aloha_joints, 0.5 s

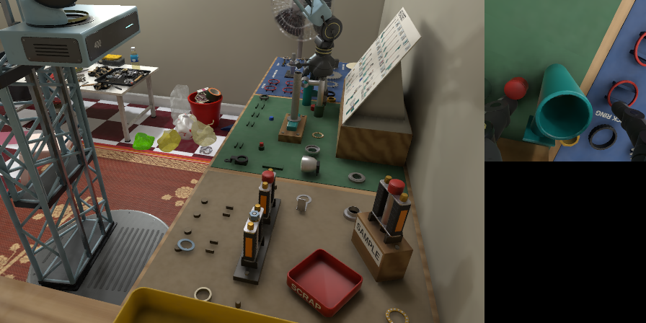R joints -35 73 -6 62 19 43 -82, 767 488 795, -3 13 -99, -21 97 13, 135, tips 0 -80 176, 30 125 157, 0 78 178, -30 123 159. Torso joints 620. Base. Camera 634 -916 1359, -10 84 -54, 99 12 0
[-0.617, 1.281, -0.106, 1.082, 0.329, 0.756, -1.436, 0.88, 0.000, -0.080, 0.176, 0.030, 0.125, 0.157, 0.000, 0.078, 0.178, -0.030, 0.123, 0.159, 0.620, 0.000, 0.000, 0.000]

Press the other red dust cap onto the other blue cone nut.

[-0.620, 1.289, -0.101, 1.067, 0.332, 0.764, -1.429, 0.88, 0.000, -0.079, 0.177, 0.030, 0.124, 0.157, 0.000, 0.078, 0.178, -0.030, 0.125, 0.156, 0.620, 0.000, 0.000, 0.000]
